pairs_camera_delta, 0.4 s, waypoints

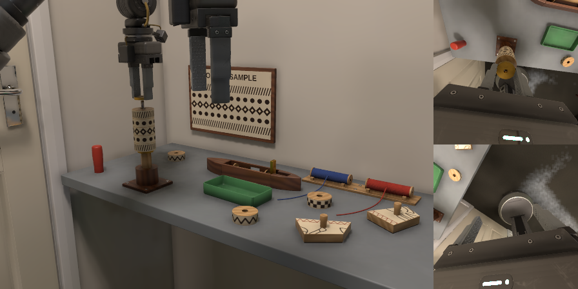R -10 -74 548, 2 97 25, 24 24 -94, 110. L -177 -120 1019, 2 97 25, 71 16 -68, 36. Base. Camera 366, -2 -97 -25

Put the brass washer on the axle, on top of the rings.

R: position x=+0 y=+0 z=+0 | L: position x=+0 y=+4 z=+0 grip=-10 | base forward=+0 left=+0 turn_left=+0.0
